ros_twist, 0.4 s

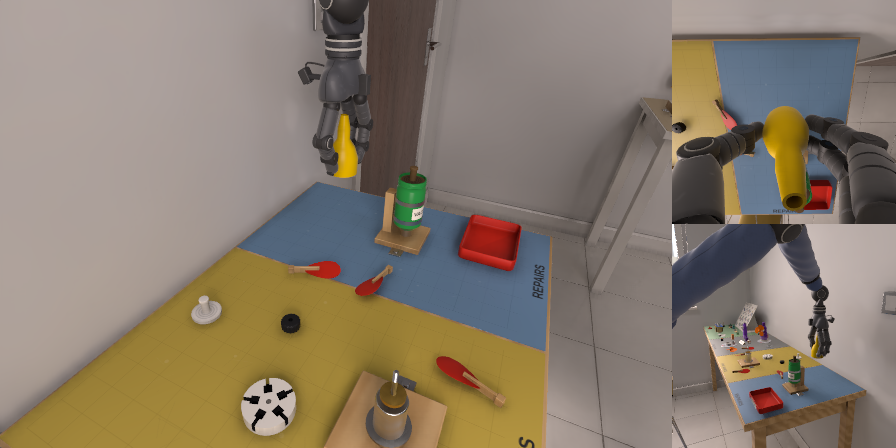R 801 -220 158, -1 0 -100, -11 -99 0, 49, tips 0 -36 176, 15 36 178, -15 36 178. Base. Camera 535 401 436, 34 -77 -54, -91 -41 1

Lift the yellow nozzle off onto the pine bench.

twist: {linear: {x: 0.030, y: 0.004, z: -0.227}, angular: {x: 0.00, y: -0.01, z: -0.35}}
gripper: {position: 0.035}
thumb: {thumb_x: 0.000, thumb_y: 0.000, thumb_z: 0.000}
index: {index_x: 0.000, index_y: 0.000, index_z: 0.000}
middle: {middle_x: 0.000, middle_y: 0.000, middle_z: 0.000}
cmd_vel: {linear: {x: 0.000, y: 0.000}, angular: {z: 0.000}}
